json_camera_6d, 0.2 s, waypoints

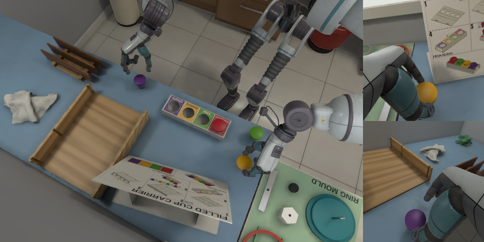R -194 -229 1027, 7 72 69, -99 13 -4, 46, tips 21 12 153, 22 103 154, 8 55 93. L 240 154 856, -37 32 87, 14 -91 40, 32, tips 22 -21 153, 22 -92 154, 9 -56 79. Camera 1735, -1 -40 -92
{"right": {"position": [-0.194, -0.229, 1.027], "rotation": [0.116, 0.680, -0.724, -0.991, 0.129, -0.038], "gripper": 0.046, "thumb": [0.021, 0.012, 0.153], "index": [0.022, 0.103, 0.154], "middle": [0.008, 0.055, 0.093]}, "left": {"position": [0.240, 0.154, 0.856], "rotation": [-0.916, -0.275, -0.292, 0.144, -0.905, 0.400], "gripper": 0.032, "thumb": [0.022, -0.021, 0.153], "index": [0.022, -0.092, 0.154], "middle": [0.009, -0.056, 0.079]}}

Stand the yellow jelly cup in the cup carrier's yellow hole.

{"right": {"position": [-0.195, -0.229, 1.027], "rotation": [0.116, 0.681, -0.723, -0.991, 0.129, -0.037], "gripper": 0.046, "thumb": [0.021, 0.012, 0.153], "index": [0.022, 0.103, 0.154], "middle": [0.008, 0.054, 0.092]}, "left": {"position": [0.204, 0.110, 0.849], "rotation": [-0.895, -0.369, -0.251, 0.255, -0.885, 0.390], "gripper": 0.017, "thumb": [0.023, -0.033, 0.151], "index": [0.024, -0.080, 0.153], "middle": [0.009, -0.055, 0.080]}}
